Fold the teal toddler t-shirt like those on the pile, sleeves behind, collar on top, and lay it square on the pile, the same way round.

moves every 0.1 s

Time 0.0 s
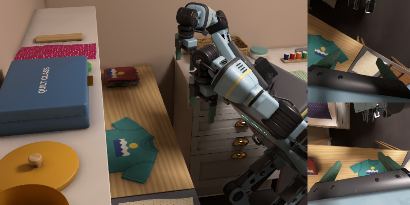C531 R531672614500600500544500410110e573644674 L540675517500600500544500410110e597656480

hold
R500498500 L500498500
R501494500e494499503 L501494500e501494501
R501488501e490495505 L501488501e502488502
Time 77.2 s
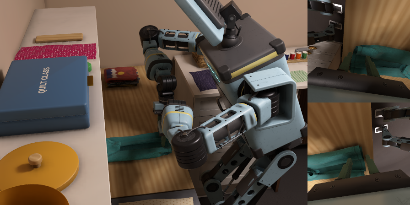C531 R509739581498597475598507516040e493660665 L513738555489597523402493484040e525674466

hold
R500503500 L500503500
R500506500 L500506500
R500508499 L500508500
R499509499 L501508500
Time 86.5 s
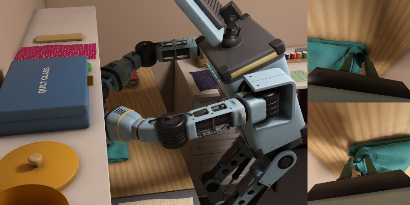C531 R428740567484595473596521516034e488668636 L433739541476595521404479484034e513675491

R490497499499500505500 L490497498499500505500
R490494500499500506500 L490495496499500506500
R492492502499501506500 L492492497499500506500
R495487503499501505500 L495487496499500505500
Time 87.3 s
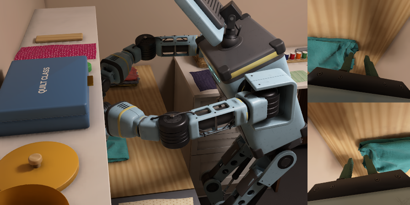C531 R424729568471591471593534515034e488662641 L430729537463591518407466484034e514670486

R509489501502500498500 L512489491500496498500
R513490500503500497500 L515489488501495497500
R514488499503501497500 L518488486501494497500e508488479
R516488499503501497500 L522487485501493496500
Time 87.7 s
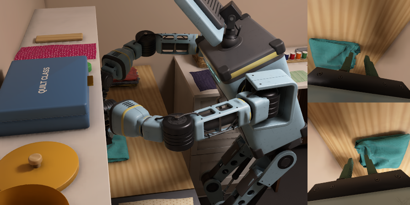C531 R429724568474593475594530516034e488658642 L437724532465592516408470476034e517666478

R518488499503501497500 L524486485501492496500
R519490499504501496500 L526487484501492495500
R520491498505500496500 L527487483501492495500
R520493497504500496500 L528489482501492495500
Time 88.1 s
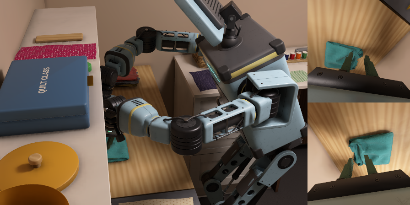C531 R437720567479596481596524516034e488654642 L448718525470594514410476465034e522662468

R521496498504501496500e500490495 L530490482501491495500
R521498498505501496500 L531490483501492495500
R521499497505500496500 L532491484501493495500
R521501496504500496500 L533493484501493495500
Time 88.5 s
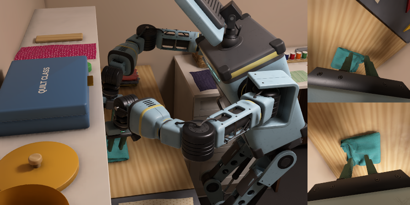C531 R446719566485598487597517517034e489650641 L462714518475596512413483454034e530660458

R520501496504501496500 L533493484501493496500e521493478
R520501496504501496500 L532493485501494496500e521493480
R519502496504500497500 L532494486501494495500e521495482
R517502496504500497500 L531495487501494496500e520495484
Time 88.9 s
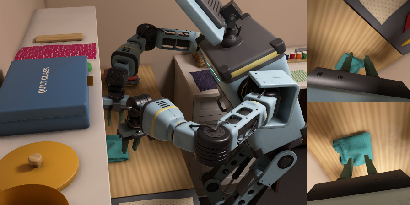C531 R455719564489599493598512517034e489649638 L476711511479597511417488445034e539657449

R517504496504500497500 L530498488501495496500e520499484
R515504496504501497500 L528498489501495496500e519500486
R514502496503500497500 L525496491501495497500
R513503497502500498500 L522498492501496497500
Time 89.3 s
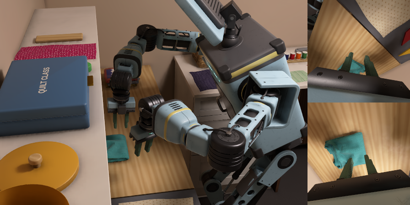C531 R461721562494600498598507517034e489648635 L488710507482598511421493439034e548656443

R510504498502500498500 L519501494501497497500
R505502498 L511500497
hold
L500500500
hold
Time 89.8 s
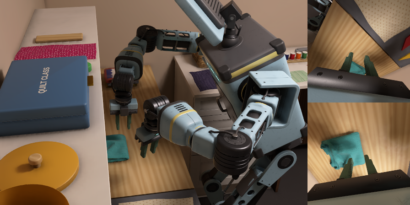C531 R463722562495600499598505517034e489649633 L492710506484598512422495437034e551657441

R500501500500500500514
R500504500
R501507499
R501510499
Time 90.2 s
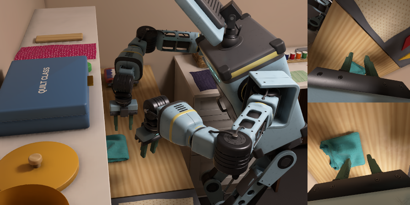C531 R463723562495600499598505516048e489650633 L492710506484598512422495437034e551657441

R501512498
R500514498500500501500
R500515498e500505497
R500516499e500505497
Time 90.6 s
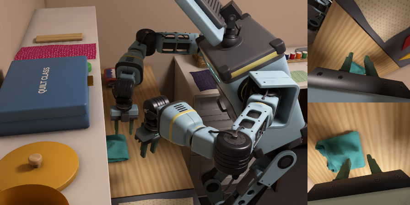C531 R463729561494600499598506517048e489653632 L492710506484598512422495437034e551657441

R501516499
R501517499
R500517499499500501500
R499517500
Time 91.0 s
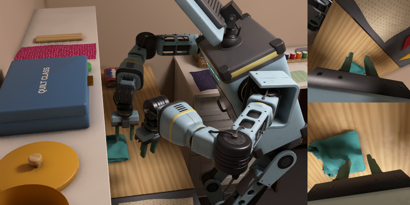C531 R464736560493600499598507517048e488657631 L492710506484598512422495437034e551657441

R500517500
R500516500
R500515499
R500514500
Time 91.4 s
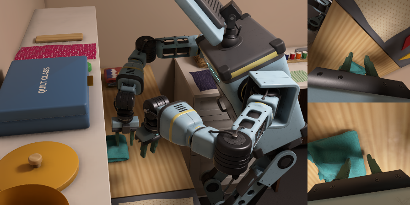C531 R464743561493600499598507517048e489661630 L492710506484598512422495437034e551657441

R500513500
R500511500e500504496
R500509500
R500506500
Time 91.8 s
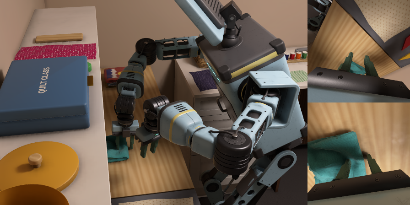C531 R463747560492600499598508517048e489663629 L492710506484598512422495437034e551657441

hold
hold
hold
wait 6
R501504500500500498492
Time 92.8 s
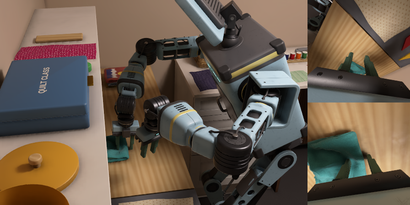C531 R463747560491600499598509517048e489663629 L492710506484598512422495437034e551657441

hold
R497504500500500498492
R495503500501500498492
R493504499501500499492
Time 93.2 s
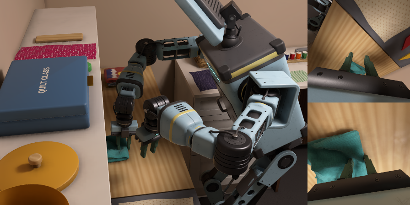C531 R462747560492600499598508516032e489663628 L492710506484598512422495437034e551657441

R492504499500500499492
R494504500500500499492
R497504500500500499492
R499504501500500499492
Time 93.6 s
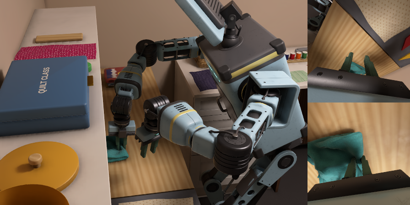C531 R459747560492600499598508516016e489664627 L492710506484598512422495437034e551657441

R501505501500500499493
R501505501501500499495
R501505501501500499496
hold
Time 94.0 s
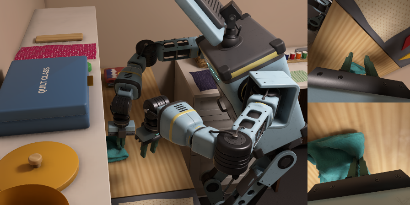C531 R459747560492600499598508516006e489664627 L492710506484598512422495437034e551657441

R502505501500500499497
hold
hold
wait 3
R502500501
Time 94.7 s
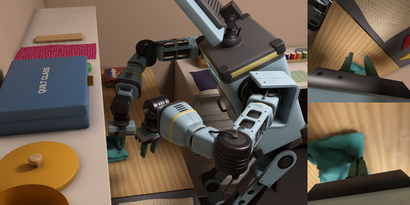C531 R459747560492600498598508516005e489664627 L492710506484598512422495437034e551657441

R502495501
R501490501
R501486501500500500500
R501484500500500501500
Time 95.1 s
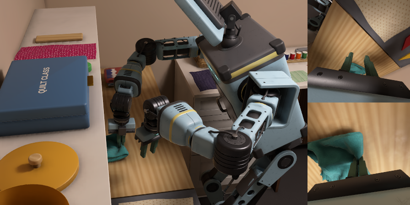C531 R460743560493600499598508516004e489662628 L492710506484598512422495437034e551657441

R501483500e500486502
R500482501
R501481501
R502480501
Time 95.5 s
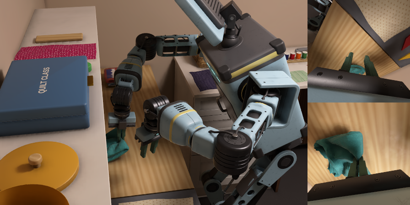C531 R460736560492600499598508516004e489657630 L492710506484598512422495437034e551657441

R503480501
R504479501500500501500
R505478501
R507478503e501484505
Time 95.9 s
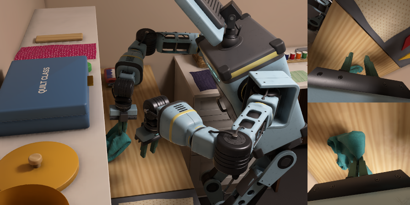C531 R462726560491600498598509516004e489651632 L492710506484598512422495437034e551657441

R508478503e502483506
R508478503
R508478503
R509480504
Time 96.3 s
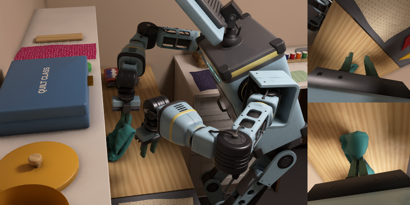C531 R465717562491600498598509516004e490645635 L492710506484598512422495437034e551656441

R509480505501500499500
R509480505
R509481506
R509482507500500499500
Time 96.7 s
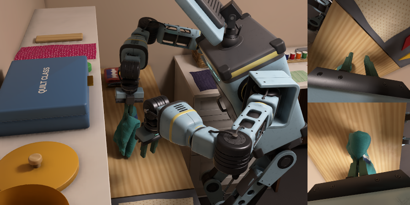C531 R469708564492600499598508516004e490640638 L492710506484598512422495437034e551656441

R510484508500500498500e503488508 Le500499500
R510485508
R510485508501500499500
R510486508501500498500
